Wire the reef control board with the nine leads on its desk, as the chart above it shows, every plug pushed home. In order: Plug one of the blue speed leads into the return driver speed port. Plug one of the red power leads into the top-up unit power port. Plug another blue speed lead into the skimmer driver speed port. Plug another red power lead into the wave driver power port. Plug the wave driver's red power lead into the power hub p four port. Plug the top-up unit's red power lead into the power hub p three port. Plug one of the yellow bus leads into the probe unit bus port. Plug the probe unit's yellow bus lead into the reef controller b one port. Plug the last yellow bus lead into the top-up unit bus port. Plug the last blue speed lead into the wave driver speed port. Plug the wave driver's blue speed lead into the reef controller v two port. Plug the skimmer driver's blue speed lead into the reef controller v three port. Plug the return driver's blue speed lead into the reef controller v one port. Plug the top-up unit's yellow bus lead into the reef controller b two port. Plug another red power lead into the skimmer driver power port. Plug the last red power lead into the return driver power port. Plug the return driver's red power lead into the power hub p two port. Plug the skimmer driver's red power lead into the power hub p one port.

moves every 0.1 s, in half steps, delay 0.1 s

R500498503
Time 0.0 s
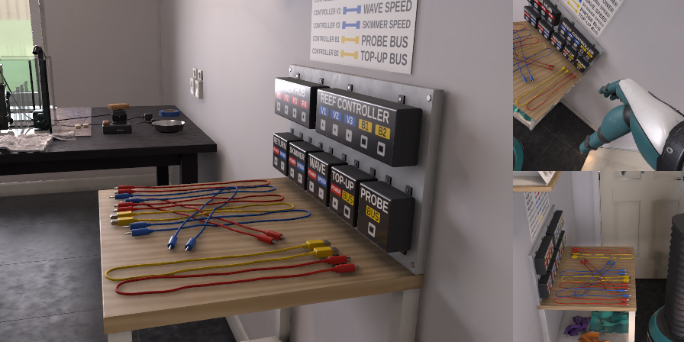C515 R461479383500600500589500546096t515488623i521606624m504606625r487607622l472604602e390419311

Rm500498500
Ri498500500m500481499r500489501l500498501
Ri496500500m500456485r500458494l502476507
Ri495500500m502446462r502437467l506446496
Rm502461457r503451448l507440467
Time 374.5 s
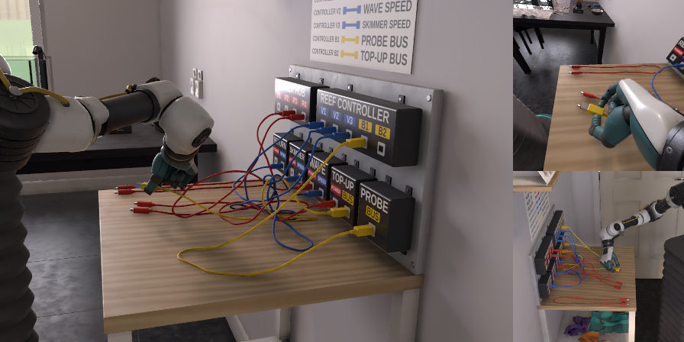C515 R450578502450586510519500598004t519533607i518559608m506545562r490543556l478542551e421528410

R550444575495548514500
R546450563489556515500t501511494i502488493
R544460547483560517500t501510495i502489494
R546470529481566519500t501512494i503488493
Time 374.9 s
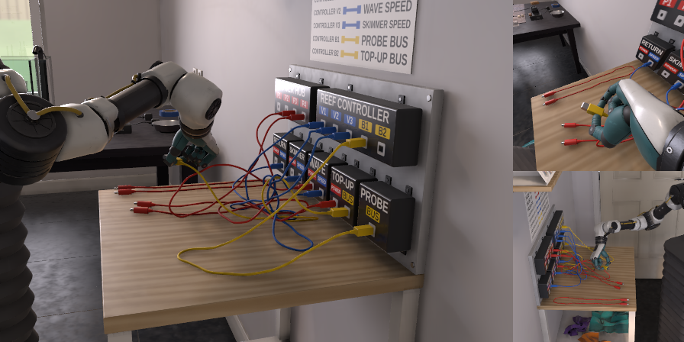C515 R459569515448583522547506588004t519533607i518559608m506545562r490543556l478542551e422536421

R552476517484568522500t501514492i503486491
R559476509489570523500t501516491i502484490
R568470505492570523500t501518490i501483489
R572460500495570521500t502519488i503481487
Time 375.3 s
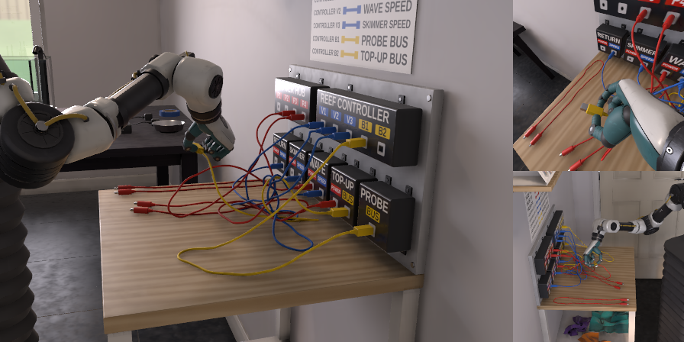C515 R472563520450577540582526552004t519533607i520559608m506545562r490543556l478542551e422539428

R574450496495570521500
R565444484496570518500
R559438472492572513500i504482488
R550436453488572507500
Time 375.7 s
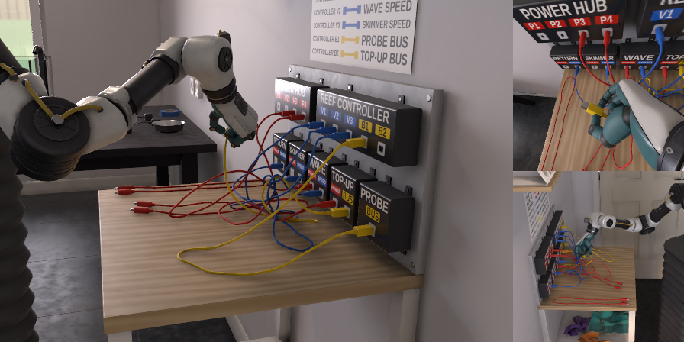C515 R487553518465572559592539507004t520533607i518559608m506545562r490543556l478542551e427538432

R547440439484572502500
R543448427482570496500
R543458417481566491500
R545466413482560489500
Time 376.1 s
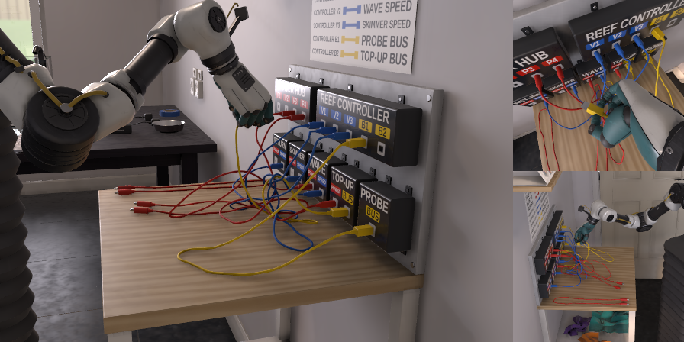C515 R498542505495578562583537459004t520533607i518559608m506545562r490543556l478542551e431534432

R547474411482554489500
R550480412481548487500
R552486412481544487500
R555490413482540489500
